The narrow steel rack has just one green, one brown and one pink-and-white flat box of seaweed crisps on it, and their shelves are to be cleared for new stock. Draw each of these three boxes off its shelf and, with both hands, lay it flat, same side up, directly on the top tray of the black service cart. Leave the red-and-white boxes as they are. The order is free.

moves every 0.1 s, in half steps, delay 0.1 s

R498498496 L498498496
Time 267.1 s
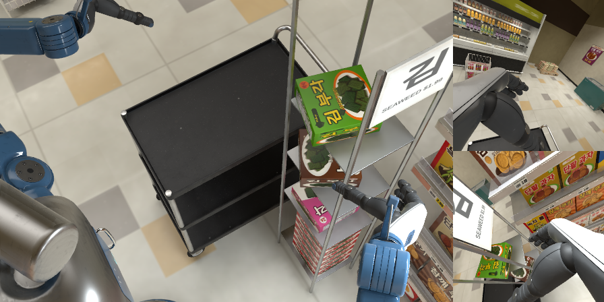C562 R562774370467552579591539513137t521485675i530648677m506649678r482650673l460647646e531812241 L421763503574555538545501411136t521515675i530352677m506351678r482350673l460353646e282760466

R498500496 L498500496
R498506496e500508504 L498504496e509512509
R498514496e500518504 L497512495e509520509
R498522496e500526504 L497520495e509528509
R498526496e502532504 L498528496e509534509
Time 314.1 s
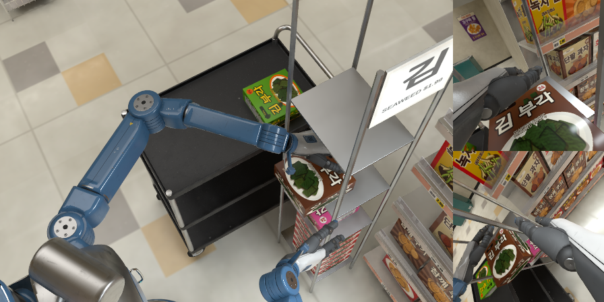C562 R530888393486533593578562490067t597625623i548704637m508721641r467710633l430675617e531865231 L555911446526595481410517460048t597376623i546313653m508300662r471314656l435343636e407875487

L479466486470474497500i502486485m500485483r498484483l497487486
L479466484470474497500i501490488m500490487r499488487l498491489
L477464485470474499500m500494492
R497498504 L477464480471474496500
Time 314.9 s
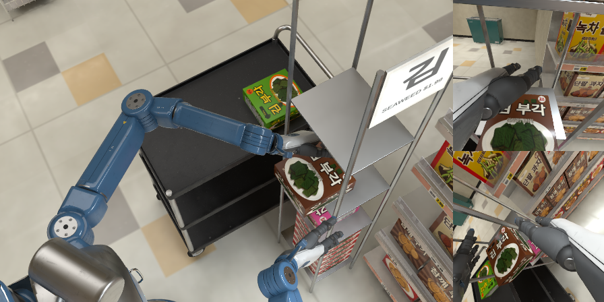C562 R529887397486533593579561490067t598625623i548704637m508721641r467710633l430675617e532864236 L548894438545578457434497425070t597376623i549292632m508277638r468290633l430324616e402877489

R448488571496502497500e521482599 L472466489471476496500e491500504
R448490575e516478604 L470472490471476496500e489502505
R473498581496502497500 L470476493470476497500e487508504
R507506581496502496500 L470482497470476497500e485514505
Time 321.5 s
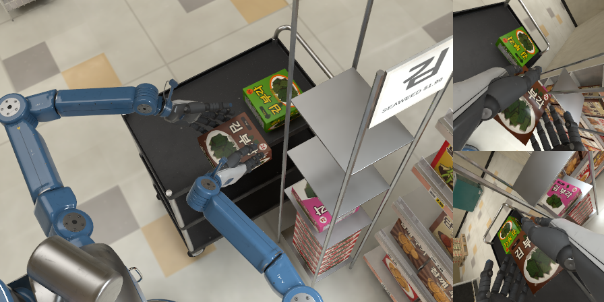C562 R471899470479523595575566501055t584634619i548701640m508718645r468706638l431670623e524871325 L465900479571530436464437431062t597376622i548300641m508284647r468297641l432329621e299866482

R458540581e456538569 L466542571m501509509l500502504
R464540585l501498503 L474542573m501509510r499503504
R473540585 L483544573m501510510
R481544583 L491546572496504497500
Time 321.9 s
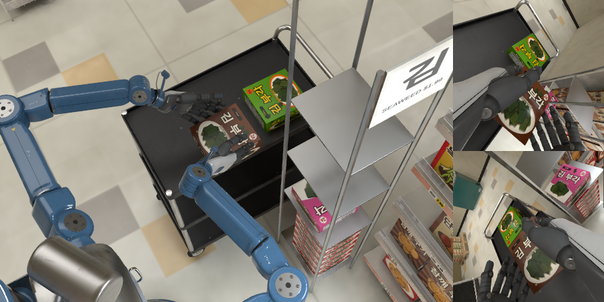C562 R463908487479522595575567501055t584634619i548701640m508718645r468706639l431670624e515877339 L457909495571530437465437431062t597376622i548300641m508284647r469296641l431330623e295865479

R492550578r500502498 L501552564m501510510r500504504
R500552572 L511556557r500504504
R506552557l500498502 L517556543m501510509r500503503
R511546544r500500499l500498502 L522550529r499502502
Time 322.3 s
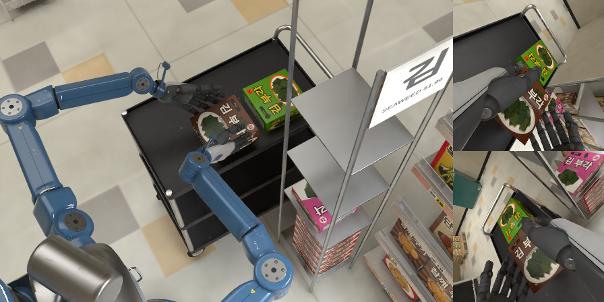C562 R462919503479522595575567501055t584634619i548701640m507718645r468707638l431670624e506884350 L456920512571530436464438431062t597376622i548300641m508285648r468297642l431330624e300869482

R510538529m501498502r500501499 L521542514m501510509r499503502
R508528521l501498502 L520532504m500509509
R504518512 L513520496
Lm501509510
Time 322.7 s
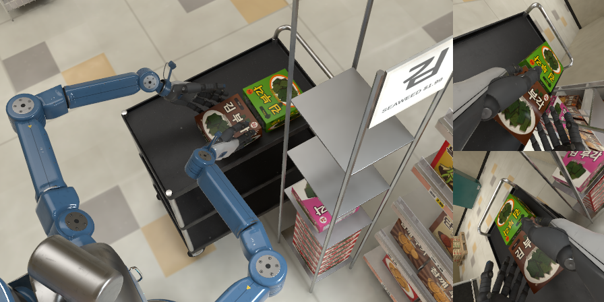C562 R465928509479522595575567501055t584634619i548701640m507718645r468707638l431669624e503889353 L459930519571530436464438431061t597376622i548300641m508285648r468298642l431330624e305873485

hold
L505498488r500502503
R493496504
Ri500503496 Li500499499m501509508r500501502l500499499
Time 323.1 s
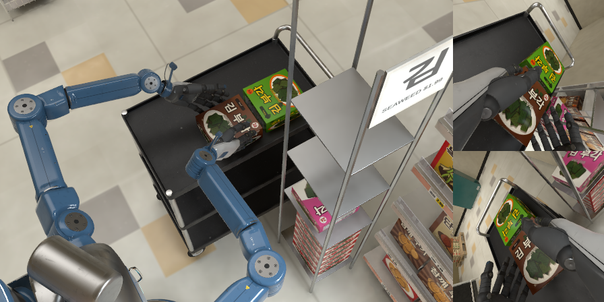C562 R466929510479522595575566501055t584634619i548701640m508717646r468707637l432669624e502890353 L459931519571530437465438430062t597376622i548300641m508285649r468298642l431330624e306874486

R498496496t502498500m501500499l499500500 L502496495i501495494m500502502r499496495l499496495
R504494485t508495502i501504494m500501499r500502497l498503496 L496494502i501492491m500497497r499492490l499494492
R511486477t511493503i501506493m500502498r500503496l498506493 L493488508m500496495r499491489
R513476473t510494503i501506492l499506492e521492479 L489478514m500495494r500495494
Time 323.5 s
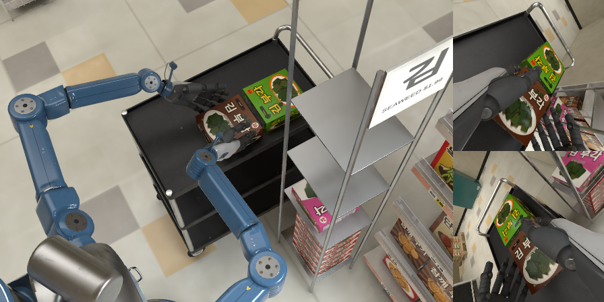C562 R466929509479522595575567501056t586632619i548702640m508716648r468707637l431670624e503890352 L459931520571530436464437431064t597376622i549295636m508285648r467294638l430327619e306874486

R508454476t507495502m500506492 L487452511m500495493
R496426479 L486424503m500493491
R486408480 L479408493r500501501
R479402481 L474402488
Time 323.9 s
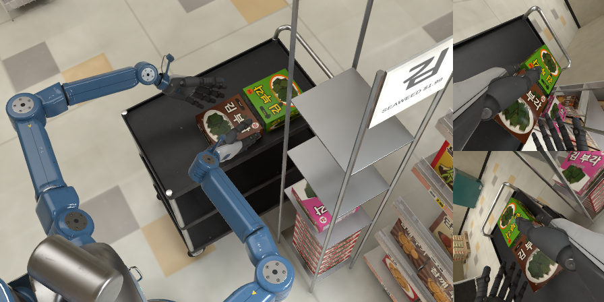C562 R468921504478519596574567503069t597625623i549708632m508722640r468709634l431673620e508885348 L457922522571528435463437432068t597376622i549292632m508281644r467289632l430324616e304872485

R481428485 L479428490
R492466493 L493466495
hold
hold
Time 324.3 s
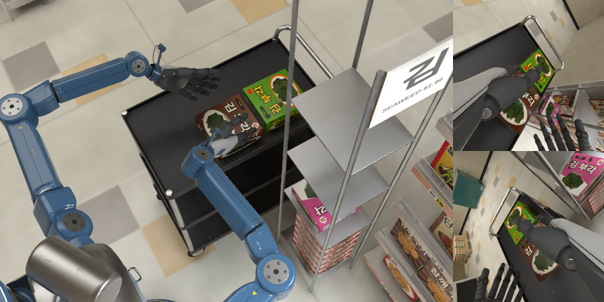C562 R465906501478520596574567503070t598624623i549708632m508723639r468709634l431673620e509878347 L453908521571529436464437432069t597376622i549292632m508279641r467290633l430324616e300868483

hold
R497494495 L497494495
hold
R496492493 L497492495
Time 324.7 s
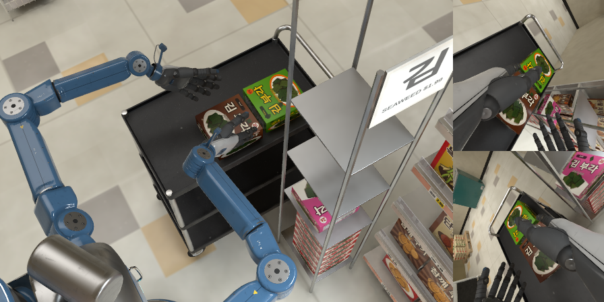C562 R465907502478519596574567504070t598624623i549708632m508723639r468709634l431673620e509878347 L454909521571528435463436432069t597376622i549292632m508279641r467290633l430324616e301868483

L497494495
R498494496
L498496496
hold
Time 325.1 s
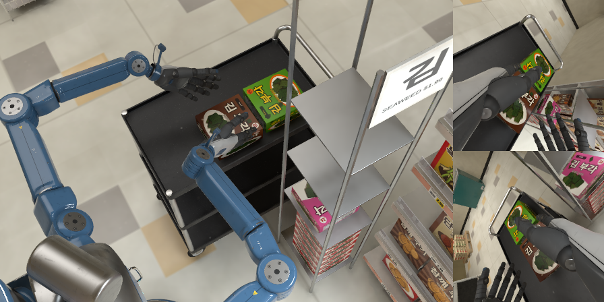C562 R465906501478519596574567504070t598624623i549708632m508723639r468709634l431673620e509878347 L453908521571528435463437432069t597376622i549292632m508279641r467290633l430324616e300868483

R500498496 Li500501501m500499498r500502502l500502503
R507508479 L512500476505502502500i499505507m500504504r501506508l501506508
R519520457 L529508447514506502500i498510511m500508509r501510512l502510512
R534532434499500498500e537514453 L546512419520508504500i498513514m500511511r502514515l503512513
R542542419497500499500e545516437 L551516405524508504500i498515514m500510508r502516515l504513512
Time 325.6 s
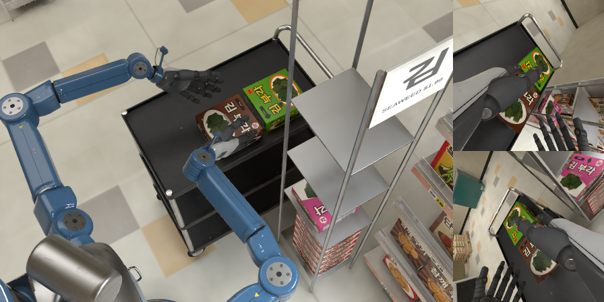C562 R466908498478519596574567504070t598624623i549708632m508723639r468709634l431673620e512879344 L456909516569531435462439430062t597376622i548297639m508287651r468296640l431330624e301868483

R545546410497502499500e545520433 L553518400524508504500i498516513m500509506r502518515l504515512
R543548411497502499500 L553520400524510504500i497521515m500511507r503523516l505520513
R541550412497500499500 L552522402522510504500i496526515m500519512r504529516l506524512
R544548413497500499500 L550524403522510504500i498517509m500528516r502514507l503512506
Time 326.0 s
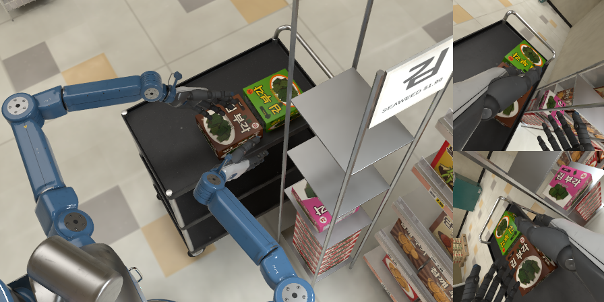C562 R475918480480521596575566501070t598624623i549708632m508723639r468709634l431673620e521882329 L466914497564545437459451423044t597376622i545319657m508301663r471319661l436350640e305871485

R545550410496500497500 L550528403522508504500i498516507m500517510r502515506l503509504e555532524
R545548410496500497500 L552528402524508504500i499509504m500517507e563530527
R543546411497500499500 L554530402523510502500i500502501m499500500r500501500l501501500
R543550411496502500500e524522419 L556534402523512502500t498498500i500502501m500501500r500502500l500501500
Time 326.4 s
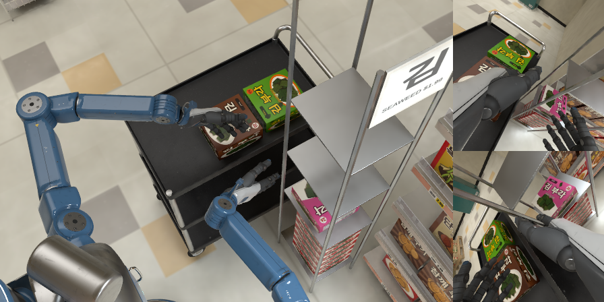C562 R485928463480524595576565500070t598624623i549708632m508723639r468709634l431673620e529887312 L476921478558557442455463419020t597376622i542342669m508327678r474342671l441366648e314877489

R542546414e521514418 L555538405524510504500t501500501m500504502l500501500
R541546417497500499500 L555542410524510504500
R541546417497500499500 L557544413525510501500t501501500m500506502
R540544419497502499500 L562548418525510501500r500501501
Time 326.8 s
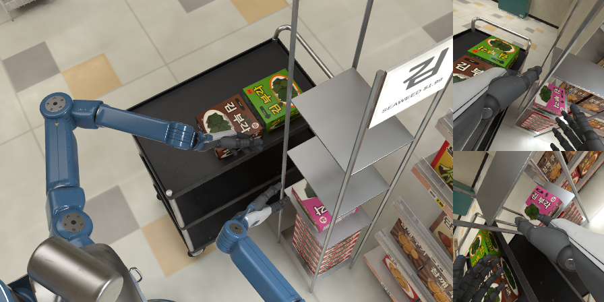C562 R494938445482526595576564497070t598624623i549708632m508723639r468709634l431673620e534891294 L488929459553567449450476417016t598375623i542344670m508332680r474344671l441367648e331886494

R539540422497502499500e507514420 L563552421525512501500
R537540426497500499500e504508424 L566558427525512501500
R534536429497500499500e502506428 L569560436526512498500
R533536432e499506431 L572562444528512497500
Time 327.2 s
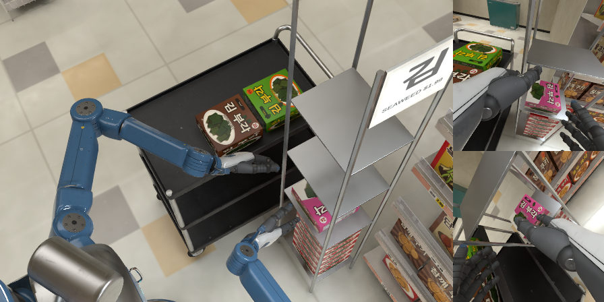C562 R502948429483528595577564495070t598624623i549708632m508723639r468709634l431673620e535895276 L501941444549576458443491418015t597376623i542344670m508335680r474345672l441367648e353898495

R532532435497502499500 L578562454529512499500
R529532438 L582566463529512499500e604546475
R527530442 L584564476528512497500
R526530445499500498500 L586562488528512497500
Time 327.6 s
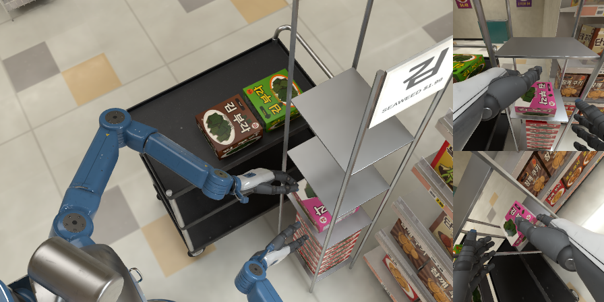C562 R509955415484530594577563494070t598624623i549708632m508723639r468709634l431673620e535896262 L517955435546583469435507424015t597376623i542344670m508335680r474345672l441367648e374909491

R525526447e486522440 L588560501528510497500
R522524451497502499500e478546437 L591556512527510495500
R521524453e473554437 L591552521525512496500
R521524456e473546442 L589550531525512496500
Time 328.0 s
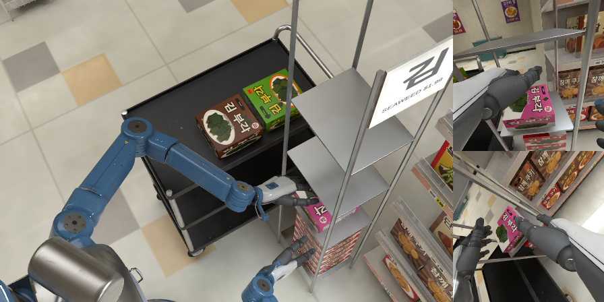C562 R515961405484531594578562493070t598624623i549708632m508723639r468709634l431673620e532902248 L536968434544588481429522433015t597376623i542344670m508335680r474345672l441367648e391915485

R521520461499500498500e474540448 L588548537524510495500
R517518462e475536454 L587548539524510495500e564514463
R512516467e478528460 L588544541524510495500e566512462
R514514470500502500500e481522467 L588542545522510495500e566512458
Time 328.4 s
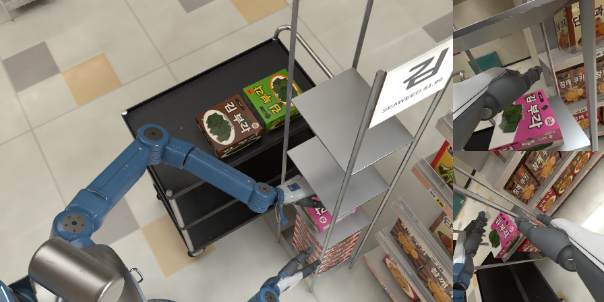C562 R519967396485533593578562491070t598624623i549708632m508723639r468709634l431673620e527910237 L556978441544590492423533445015t597376623i542344670m508335680r474345672l441367648e404917479

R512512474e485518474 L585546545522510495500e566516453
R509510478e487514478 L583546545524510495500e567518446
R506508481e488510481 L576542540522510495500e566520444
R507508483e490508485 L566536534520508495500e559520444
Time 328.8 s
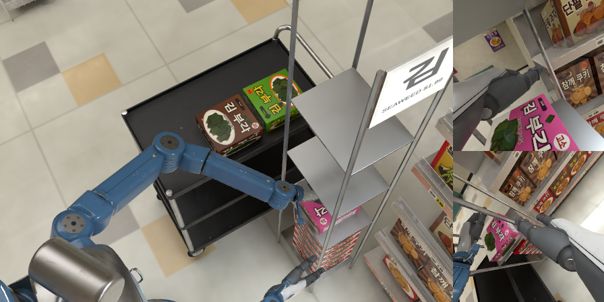C562 R522970391485533593578562491070t598624623i549708632m508723639r468709634l431673620e523913230 L575988450545590502419541459015t597376623i542344670m508335680r474345672l441367648e419918470

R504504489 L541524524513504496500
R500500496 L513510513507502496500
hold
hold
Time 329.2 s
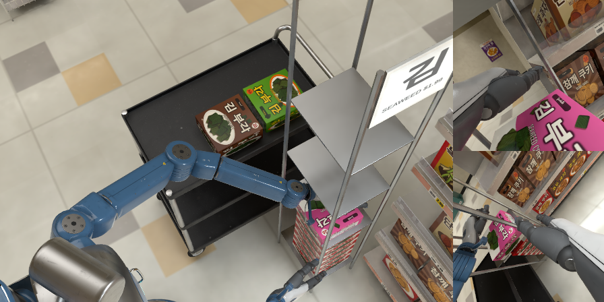C562 R523971388485532593578562491070t598624623i549708632m508723639r468709634l431673620e521914227 L585994455546589508417546467015t597376623i542344670m508335680r474345672l441367648e427919463

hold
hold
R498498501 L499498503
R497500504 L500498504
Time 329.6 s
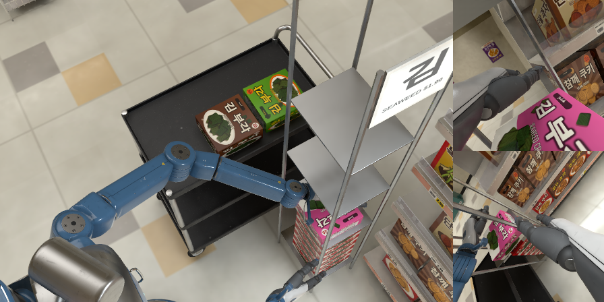C562 R523971388485533593578562491070t598624623i549708632m508723639r468709634l431673620e521914227 L584994455546588509418547467015t597376623i542344670m508335680r474345672l441367648e426920463

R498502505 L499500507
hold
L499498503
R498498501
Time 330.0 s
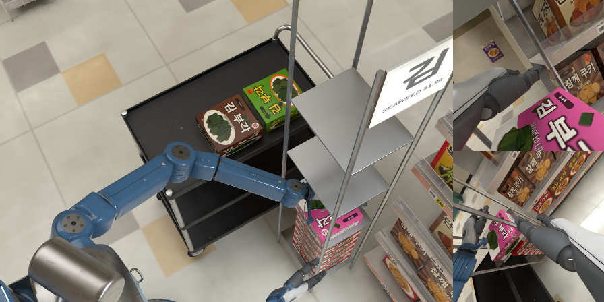C562 R523972389485532593578562491070t598624623i549708632m508723639r468709634l431673620e521915228 L585995456546588509418547467015t597376623i542344670m508335680r474345672l441367648e426920463

hold
L496498497
L496498470500506500500
L497498441500512500500
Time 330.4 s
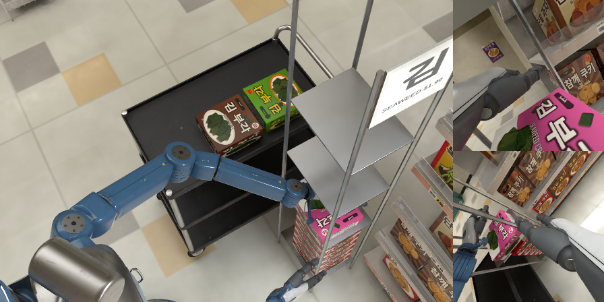C562 R524972389485533593578562491070t598624623i549708632m508723639r468709634l431673620e521915228 L585995456546588509418547467015t597376623i542344670m508335680r474345672l441367648e427920463

L496504430496514504500
L495514442491512513500e531468491
L495522464486508521500e549438491
L495524485484504526500e555426486
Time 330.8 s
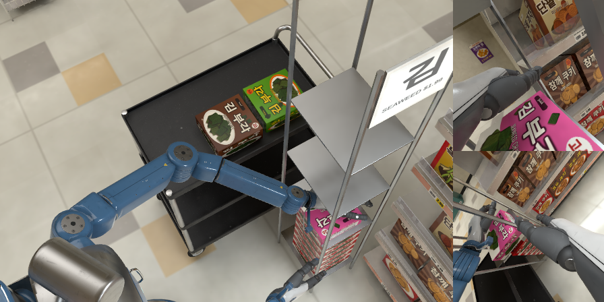C562 R523972389485533593578562491070t598624623i549708632m508723639r468709634l431673620e521915228 L584997442542591501413541473015t597376623i542344670m508335680r474345672l441367648e429919462

L492524497485500528500e553430480
L485518496488500524500e542444481
L476510488490498516500e522466491
L463502480e497488508
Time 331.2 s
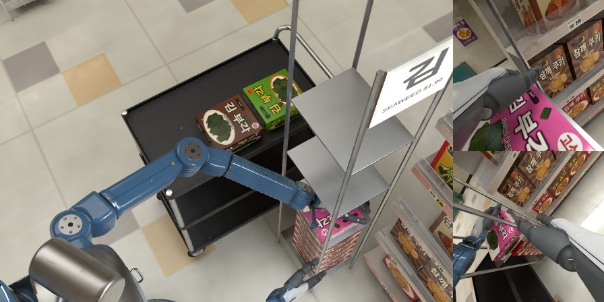C562 R524972389485532593578562491070t598624623i549708632m508723639r468709634l431673620e521915228 L582999440526596491407522471015t597376623i542344670m508335680r474345672l441367648e438906460

L450500476499498503500e477506521
L439498481e463512530
L435498486e456510533
L432502494e461502533
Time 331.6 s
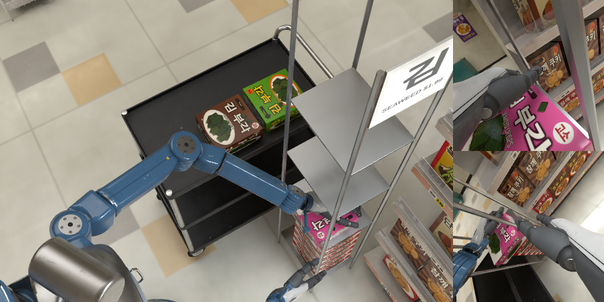C562 R524972389485532593578562491070t598624623i549708632m508723639r468709634l431673620e521915228 L572999436525597491407521469015t597376623i542344670m508335680r474345672l441367648e432905465

L438502502499504503500i500501500e463500530
L449502505l500501501e471496523
L465502506499504503500i499502500
L481502503
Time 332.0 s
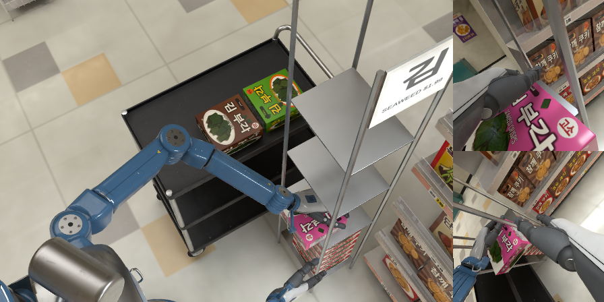C562 R524972389485533593578562491070t598624623i549708632m508723639r468709634l431673620e521915228 L560999436524597491407521470015t597376623i542344669m508335680r474345672l441367648e422906473

Ll500501500
L499498498498500501500i500501501
hold
L501488502497498499500i502489497m500488495r499488495l498490496
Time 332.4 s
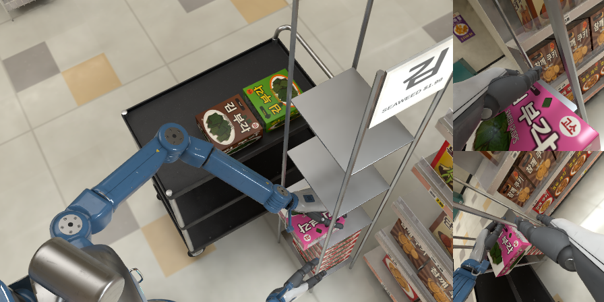C562 R524972389485533593578562491070t598624623i549708632m508723639r468709634l431673620e521915228 L559999436524597490406520471015t597376623i541344670m508335680r474345672l441368649e421905474

L505472506493494499500i503478490m500477490r497477490l497487494
L504458509486488498500i504472485m500473486r497473486l494478488
L495456507479480497500i503477485m500476485r497475484l494479487
R494498505499500498500 L485462505473476496500i503482486m500478483r498480485l495481486
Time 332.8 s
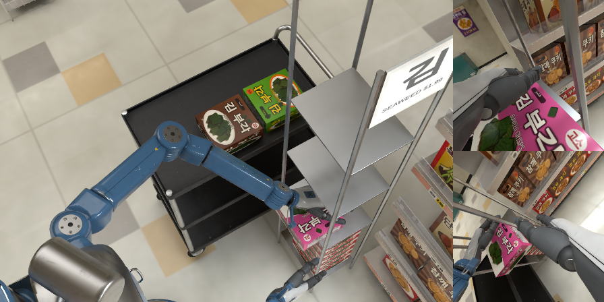C562 R524972389485533593578562491070t598624623i549708632m508723639r468709634l431673620e521915228 L560998437525596485409518464041t597376623i545319658m508309668r471319660l436349639e420904475

R490498516499502498500e499520521 L480464501470474495500i502485486m500481484r498482484l496486488
R485500532e497536535 L478466500470474497500i502485485m500483483r498485484l497488487
R482502545497502499500e495550547 L477468498470476497500i502487485m500486484r498487485l497489488
R479502555497502499500e489562559 L475470499470476497500
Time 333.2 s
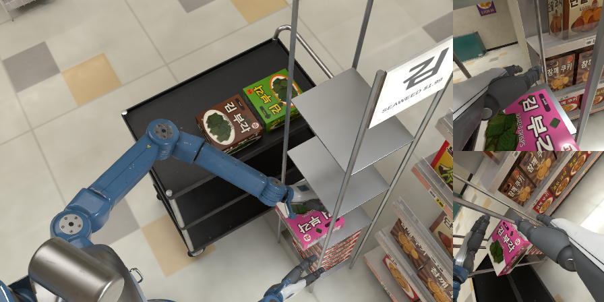C562 R522972394486533593578561490070t598624623i549708632m508723639r468709634l431673620e521918231 L557990437532590471418511444064t597376623i548297638m508284647r468296639l431329623e413907478

R480502562499504498500e483572564 L473470496470474497500
R483504564499504498500e476576568 L473468496471474496500
R489504568e468580570 L473470496471476496500
R498502568499504498500e461582569 L474470497473478496500m500499500
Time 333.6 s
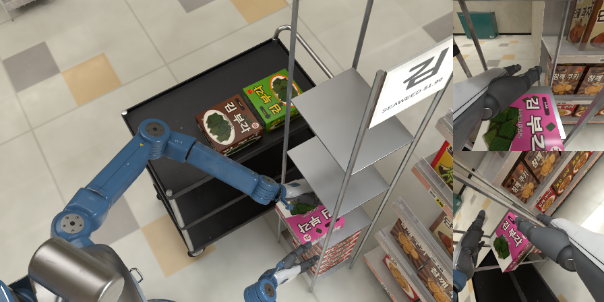C562 R518973406488535593579560487070t598624623i549708632m508723639r468709634l431673620e518932243 L552983436542581460431500428069t597376623i549294635m508278639r467290632l430324616e405911481

R508504565e472560570 L471470496471478496500
R520504562 L470470499471476496500
R533504553 L470472499469476496500
R539502543 L471476501469476496500e470514506
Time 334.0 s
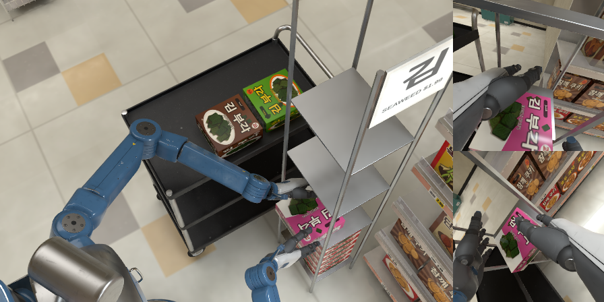C562 R521975420489536593579560486070t598624623i549708632m508723639r468709634l431673620e513943257 L547976436552571453444486418069t597376623i549294635m508277638r467290632l430324616e397914483

R544502534 L472478503470476497500
R543500528499502498500 L473480505470476497500
R543498523 L474484506469478496500
R539498521 L475492508469478496500
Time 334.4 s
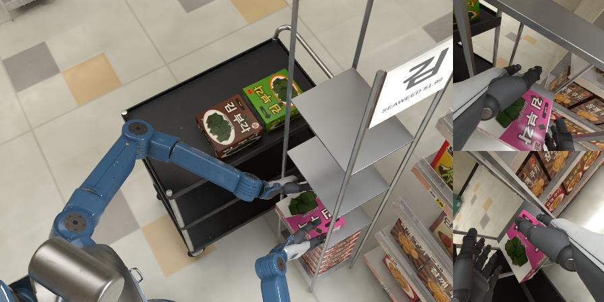C562 R530976428489536593579560486070t598624623i549708632m508723639r468709634l431673620e515943264 L542971437563558449460468414069t597376623i549294635m508277638r467290632l430324616e389917485

R538498517 L479502513469480496500
R535496516l499503496 L483510511469484496500e474518497
R530498514l499504495 L487516509471488496500e479516497
R527498513l499504494 L490518507476490496500e482516496
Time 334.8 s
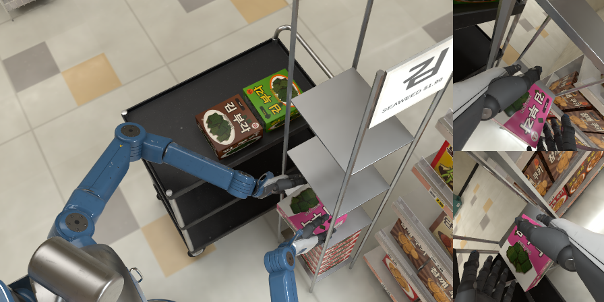C562 R537976432489536593579560486070t598624623i549708632m507722640r468709634l430674618e516940269 L539972440572544446470450419069t597376623i549294635m508277639r467290632l430324616e382922485

R527498509m501501498l499503495 L494520505480492496500e488516495
R522496504l500503495 L496514504487496497500
Rm501502497l500503495 L498506501495498498500
R508498494m501503496l500503495
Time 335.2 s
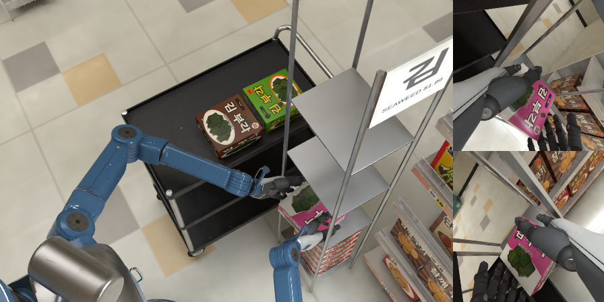C562 R541976435490536593579560486069t598624623i549708632m507721641r468709634l429676615e517939272 L538975441575536444473440425069t597376623i549294635m508277639r467290632l430324616e378924484

R505498493m501504495l500503494
L498496496
R500498491m502503496l500503494
R486498489502498499500l500504493 L497496499499502498500
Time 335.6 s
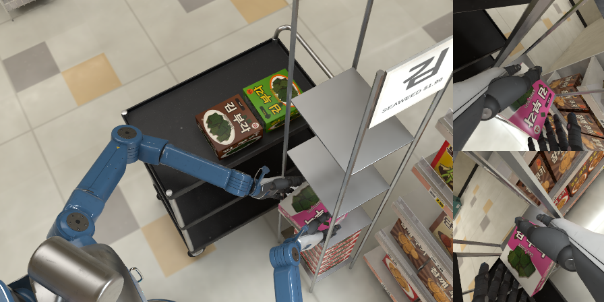C562 R541976435490536593579560485070t598624623i549708632m507723638r468709634l430677615e517939272 L538975441575536445473440425069t597376623i549294635m508277639r467290632l430324616e378925484

R472496485502496499500l500502495 L496494500497504499500
R464496482r499502497l499500500 L494494501497504499500
R462494483503496501500l500499501 L494494501497504499500
R463498485m499499501r499502497l500499501 L494496501496506497500
